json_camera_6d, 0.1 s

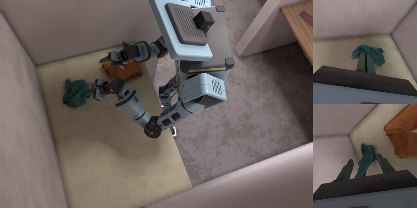R -292 -242 1614, -79 20 58, 60 13 79, 70. L -384 -62 1527, -84 16 51, 5 -93 37, 3. Base. Camera 1670, 11 -36 -93
{"right": {"position": [-0.292, -0.242, 1.614], "rotation": [-0.077, -0.972, 0.223, 0.604, 0.132, 0.786], "gripper": 0.070}, "left": {"position": [-0.384, -0.062, 1.527], "rotation": [-0.535, -0.335, -0.776, 0.047, -0.929, 0.368], "gripper": 0.003}, "base": [0.000, 0.000, 0.000]}

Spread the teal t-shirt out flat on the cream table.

{"right": {"position": [-0.292, -0.241, 1.614], "rotation": [-0.077, -0.972, 0.223, 0.605, 0.132, 0.785], "gripper": 0.070}, "left": {"position": [-0.374, -0.060, 1.487], "rotation": [-0.495, -0.327, -0.805, 0.022, -0.931, 0.365], "gripper": 0.004}, "base": [0.000, 0.000, 0.000]}
